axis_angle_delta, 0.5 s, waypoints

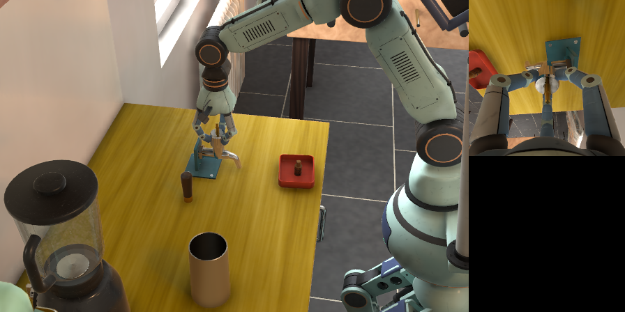R 492 13 1007, -1 -1 -100, 82 -57 0, 31, tips 0 -23 145, 21 12 145, -19 12 145. Base. Camera 170 1170 1906, 18 -76 -63, -97 -22 -1

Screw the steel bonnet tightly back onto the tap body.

position: 0.1 0.1 0.1; rotation: 0.00 0.00 -1.00 63.8; gripper: 1.6; thumb: 0.0 3.1 -1.9; index: -3.7 -2.0 -2.8; middle: 3.5 -2.3 -2.9
base: 0.0 0.0 0.0
